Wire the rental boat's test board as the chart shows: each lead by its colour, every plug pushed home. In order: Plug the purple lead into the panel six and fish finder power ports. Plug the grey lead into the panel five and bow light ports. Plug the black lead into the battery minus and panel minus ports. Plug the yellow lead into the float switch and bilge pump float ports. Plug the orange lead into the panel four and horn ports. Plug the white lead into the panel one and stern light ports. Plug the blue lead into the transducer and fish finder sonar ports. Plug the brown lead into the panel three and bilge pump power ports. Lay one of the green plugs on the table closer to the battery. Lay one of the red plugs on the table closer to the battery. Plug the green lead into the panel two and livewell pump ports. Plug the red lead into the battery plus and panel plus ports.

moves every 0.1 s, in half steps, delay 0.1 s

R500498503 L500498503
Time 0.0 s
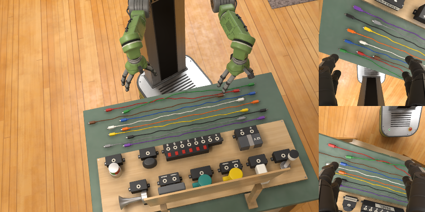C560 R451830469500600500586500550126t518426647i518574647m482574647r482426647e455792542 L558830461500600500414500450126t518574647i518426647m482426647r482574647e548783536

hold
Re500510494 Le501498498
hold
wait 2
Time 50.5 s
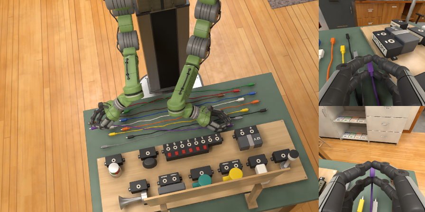C560 R400853425424559472465500594000t518493646i518506647m482508647r482493647e439823519 L548869427590541483482500402000t518507648i518494648m482487648r482511647e521827508

L499498502t500489494i500517491m500518493r500485493
L496490502t500477486i500534478m500535481r500468482
L493474502500504503500t500467476i500547462m500546466r500456467
L490458502504510511500i500546462
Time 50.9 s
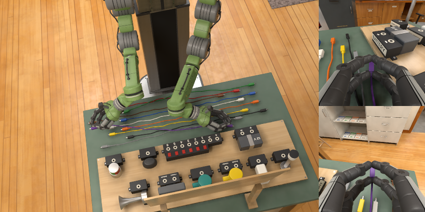C560 R400853425424559472465500594000t518493646i518506647m482508647r482493647e439823519 L548869427590541483482500402000t518505647i518494648m482491646r482508646e520827508

L490446502504514520500i500547461m500543467r500457467
L490440502504516520500t500468476i500547459m500544465r500457465
L492446501506516518500t500467476i500548458m500545464r500456464
L492458501504514517500t500467475i500549457m500546463r500455463
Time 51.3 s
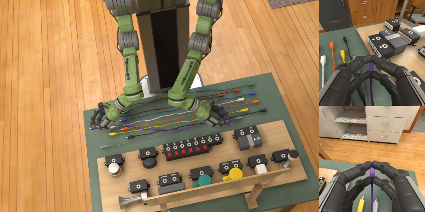C560 R400853425424559472465500594000t518493646i518506647m482508647r482493647e439823519 L545859427582552476472500404000t518504646i518495647m482492646r482507646e523827514

L494472500502510510500
L497488500502504504500
L500496500m500545462
hold
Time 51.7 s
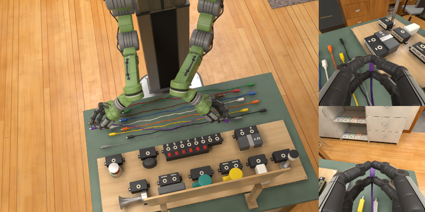C560 R400853425424559472465500594000t518493646i518506647m482508647r482493647e439823519 L544853427575559471465500406000t518503646i518495647m482492646r482507646e524826516

hold
R503480500498504496500 L500480500496494505500
R508458497495510490500 L498458499494488510500
R515436486492516482500 L498438490489480517500
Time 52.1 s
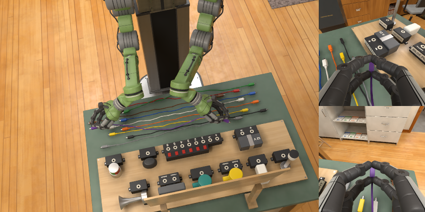C560 R400851425424559473466501594000t518493646i518506647m482508647r482493647e439823519 L544851427575560472466498406000t518503646i518495647m482492646r482507646e524825515

R521422473490522475500 L497424482486474522500
R526416451488528471500 L497418466484466528500
R532422432487532466500 L499424452480462533500
R537436416486532464500 L498436441479460534500
